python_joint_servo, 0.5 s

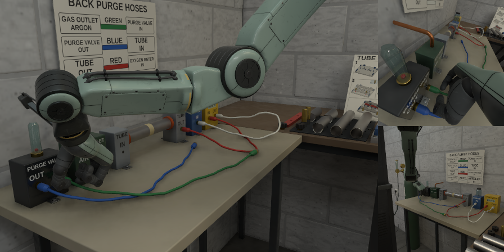R joints -67 38 55 -31 -105 151, 442 505 892, 34 23 -91, 16 -97 -18, 7, tips 23 38 128, 24 73 131, 8 53 79, -14 50 70. Torso joints 723. Base. Camera -215 832 1207, 66 -71 -25, -73 -68 -1
arm.servo_j([-1.164, 0.658, 0.956, -0.543, -1.833, 2.640])
arm.gripper.move(0.007)
arm.move_thumb(0.023, 0.038, 0.128)
arm.move_index(0.024, 0.073, 0.131)
arm.move_middle(0.008, 0.053, 0.079)
arm.move_ring(-0.014, 0.050, 0.070)
torso.move(0.723)
base.move(0.000, 0.000, 0.000)

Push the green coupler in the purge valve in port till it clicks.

arm.servo_j([-1.163, 0.660, 0.952, -0.542, -1.833, 2.640])
arm.gripper.move(0.000)
arm.move_thumb(0.022, 0.044, 0.129)
arm.move_index(0.024, 0.069, 0.131)
arm.move_middle(0.008, 0.053, 0.090)
arm.move_ring(-0.014, 0.049, 0.079)
